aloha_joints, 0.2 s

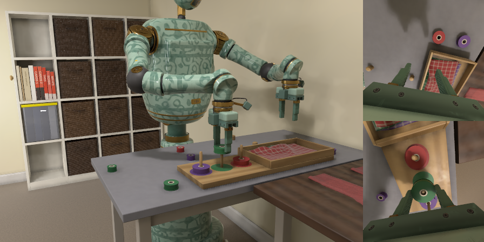R joints 59 33 -61 80 95 -111 0, 526 -230 875, 0 -1 -100, 97 -26 0, 56. L joints 59 28 -56 85 101 -125 -16, 517 187 919, -1 0 -100, 97 -24 0, 62. Torso joints 368. Base. Camera 1181 -948 1155, -75 63 -20, 64 77 -2
[1.034, 0.497, -0.971, 1.489, 1.764, -2.179, -0.280, 0.56, 1.029, 0.571, -1.064, 1.389, 1.655, -1.940, -0.001, 0.51, 0.368, 0.000, 0.000, 0.000]

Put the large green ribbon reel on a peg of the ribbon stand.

[1.034, 0.497, -0.971, 1.489, 1.764, -2.179, -0.281, 0.56, 1.020, 0.565, -1.063, 1.378, 1.638, -1.924, -0.015, 0.45, 0.368, 0.000, 0.000, 0.000]
